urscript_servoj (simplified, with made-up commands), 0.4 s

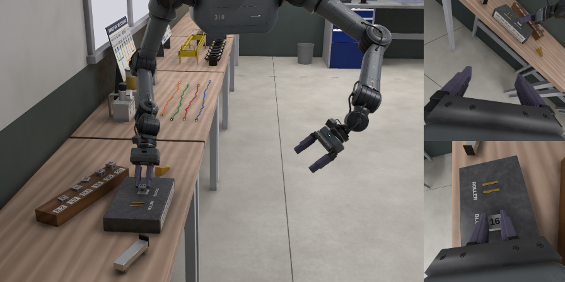R joints -28 18 3 100 0 -35 -153, 379 -390 80, 62 -16 -77, -25 -97 0, 27. L joints 48 47 -83 77 -38 28 -137, 459 154 168, 0 -80 -60, -94 -20 27, 94. Torso joints 696. Base. Camera 1989 -425 871, -92 16 -37, 17 99 0
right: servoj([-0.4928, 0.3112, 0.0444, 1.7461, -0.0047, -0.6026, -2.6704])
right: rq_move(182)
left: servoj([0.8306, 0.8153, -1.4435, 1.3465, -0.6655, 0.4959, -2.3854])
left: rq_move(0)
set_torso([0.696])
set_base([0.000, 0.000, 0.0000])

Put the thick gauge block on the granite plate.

right: servoj([-0.4856, 0.3612, -0.0106, 1.7178, 0.0272, -0.5770, -2.6277])
right: rq_move(125)
left: servoj([0.8313, 0.8182, -1.4427, 1.3506, -0.6666, 0.4951, -2.3840])
set_torso([0.695])
